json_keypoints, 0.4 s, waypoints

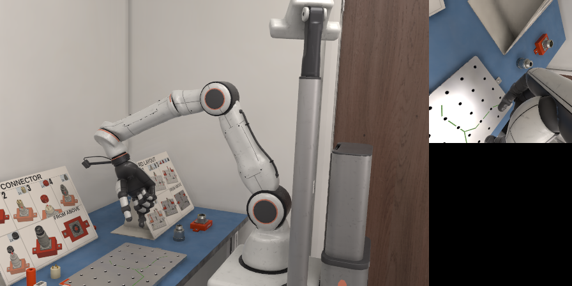R 502 41 144, -45 51 -73, -12 -85 -52, 33, tips 21 29 177, 22 104 178, 9 62 105, -14 57 94, -30 56 85. Base. Camera -217 1196 614, 36 -92 -15, -93 -36 3
{"arm": {"points": [556.1, -19.9, 231.9, 504.9, 63.5, 157.5, 498.8, 18.5, 130.2], "thumb": [21.0, 28.8, 176.7], "index": [21.6, 104.4, 177.8], "middle": [9.0, 62.0, 105.2], "ring": [-14.2, 56.8, 94.0], "little": [-30.5, 55.6, 84.7]}, "base": [0.0, 0.0, 0.000]}

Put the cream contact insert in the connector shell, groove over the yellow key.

{"arm": {"points": [643.2, 123.6, 234.6, 611.2, 168.8, 124.9, 613.9, 116.6, 115.5], "thumb": [21.0, 28.6, 176.8], "index": [21.5, 104.5, 177.8], "middle": [8.7, 61.7, 106.0], "ring": [-14.3, 57.0, 94.4], "little": [-30.2, 55.7, 84.2]}, "base": [0.0, -0.1, 0.000]}
